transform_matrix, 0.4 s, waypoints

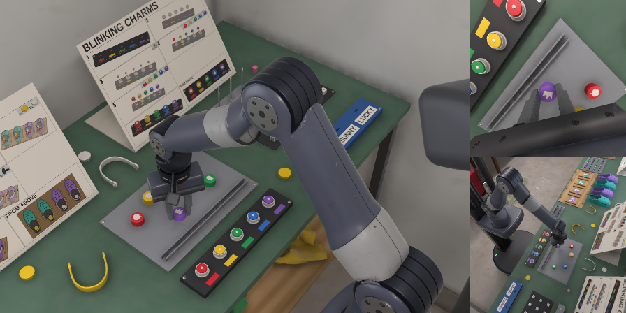R 556 -3 859, -1 1 -100, 54 84 1, 29. Base. Camera -52 570 1874, 43 -55 -71, -79 -62 0
matrix: -0.841 0.541 -0.006 0.556 0.541 0.841 0.010 -0.003 0.010 0.005 -1.000 0.859; gripper: 0.029
base: 0.000 0.000 0.000

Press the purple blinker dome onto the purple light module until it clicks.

matrix: -0.992 0.126 -0.015 0.505 0.126 0.992 0.004 -0.075 0.016 0.002 -1.000 0.859; gripper: 0.020
